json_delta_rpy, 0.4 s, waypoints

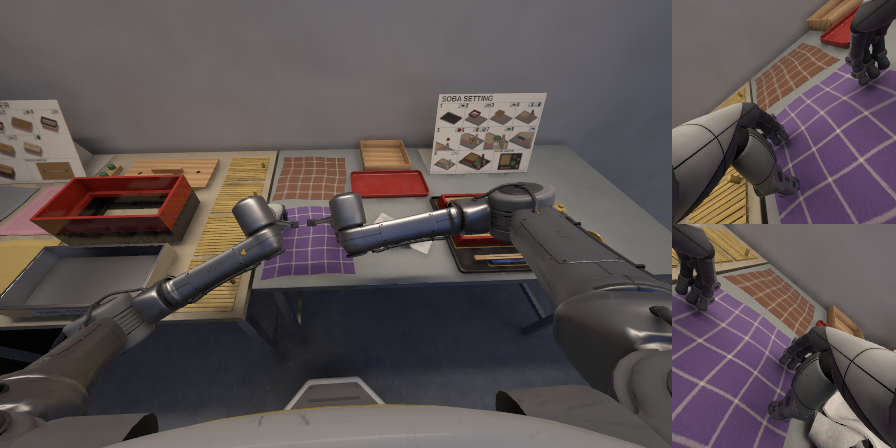R 604 -32 855, 0 0 -100, 100 -1 0, 60, tips 12 13 134, 25 89 135, 6 89 135, -11 90 132. L 602 147 854, 0 0 -100, -100 0 0, 59, tips 12 -13 134, 25 -89 136, 6 -89 135, -11 -89 131. Base. Head -3 50. Camera 133 -3 1451, 64 -3 -77, -5 -100 0

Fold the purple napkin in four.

{"right": {"position": {"x": 0.9, "y": 0.8, "z": -20.0}, "grip": 0.58, "thumb": {"thumb_x": 0.0, "thumb_y": 0.8, "thumb_z": 0.0}, "index": {"index_x": 0.0, "index_y": 0.0, "index_z": -0.1}, "middle": {"middle_x": 0.0, "middle_y": -0.2, "middle_z": 0.0}, "ring": {"ring_x": 0.0, "ring_y": -0.1, "ring_z": 0.0}}, "left": {"position": {"x": 0.0, "y": 1.6, "z": -19.4}, "index": {"index_x": 0.0, "index_y": 0.0, "index_z": -0.5}, "middle": {"middle_x": 0.0, "middle_y": -0.1, "middle_z": 0.0}, "ring": {"ring_x": -0.1, "ring_y": -0.3, "ring_z": 0.0}}, "base": {"forward": 0.1, "left": 0.2, "turn_left": 0.0}, "head": {"pan": 0.1, "tilt": 0.0}}
